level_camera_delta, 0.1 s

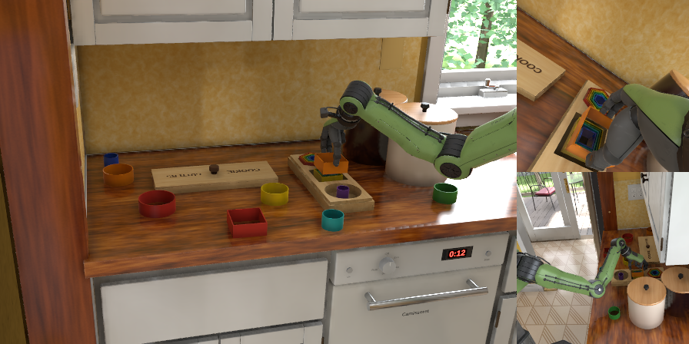R 217 618 1574, 0 100 0, -20 0 98, 68, tips 15 5 124, 24 88 125, 7 89 126, -11 42 56. Base. Camera 710, 1 39 92, 100 -2 0

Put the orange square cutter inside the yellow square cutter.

R496502499500500499485t500513500i499494500m500493500r500500500 B502500502
